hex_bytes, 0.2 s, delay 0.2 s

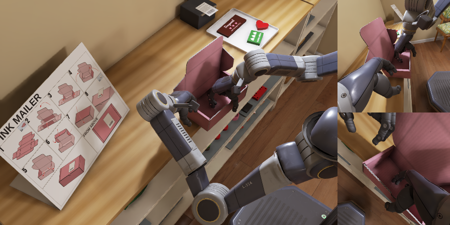R 208 991 810, 17 98 -14, -85 21 48, 63, tips 15 8 124, 24 86 125, 6 86 125, -10 41 66, -21 39 60. L 81 922 711, 36 93 -1, -25 9 -96, 40, tips 15 -19 124, 24 -74 125, 6 -74 125, -10 -40 66, -21 -39 60. Base. Camera 1816, 1 79 62, 100 -1 0

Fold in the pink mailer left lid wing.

8008008008008008004278008008008008008008008008008008008008008008007C384C7C989692C6DD966800800800800800800800800800800800800800800800800800800
